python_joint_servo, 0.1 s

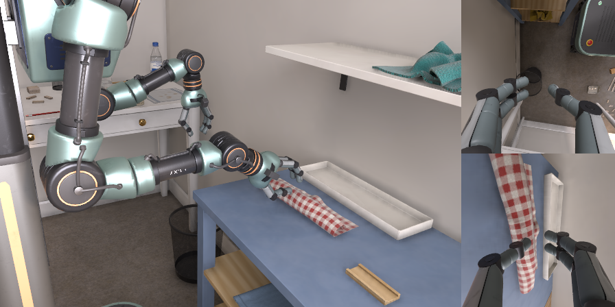R joints -19 0 114 4 -37 -5, 506 -228 68, 84 4 -55, 54 3 84, 21, tips 0 -20 146, 12 18 146, -12 18 146. L joints 8 0 105 -1 -107 0, 473 237 64, 10 0 -99, -99 0 -10, 30, tips 0 24 145, 12 -23 147, -12 -23 146. Torso joints 727. Base. Camera -103 -921 529, 48 78 -39, 86 -51 3
right.servo_j([-0.339, 0.001, 1.982, 0.072, -0.649, -0.083])
right.gripper.move(0.021)
right.move_thumb(0.000, -0.020, 0.146)
right.move_index(0.012, 0.018, 0.146)
right.move_middle(-0.012, 0.018, 0.146)
left.servo_j([0.142, -0.005, 1.828, -0.010, -1.863, -0.002])
left.gripper.move(0.030)
left.move_thumb(0.000, 0.024, 0.145)
left.move_index(0.012, -0.023, 0.147)
left.move_middle(-0.012, -0.023, 0.146)
torso.move(0.727)
base.move(0.000, 0.000, 0.000)

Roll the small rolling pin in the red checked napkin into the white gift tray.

right.servo_j([-0.316, 0.000, 1.948, 0.073, -0.639, -0.084])
right.gripper.move(0.020)
right.move_thumb(0.000, -0.020, 0.145)
right.move_index(0.012, 0.019, 0.147)
left.servo_j([0.142, -0.005, 1.827, -0.010, -1.863, -0.002])
left.gripper.move(0.031)
left.move_index(0.012, -0.023, 0.146)
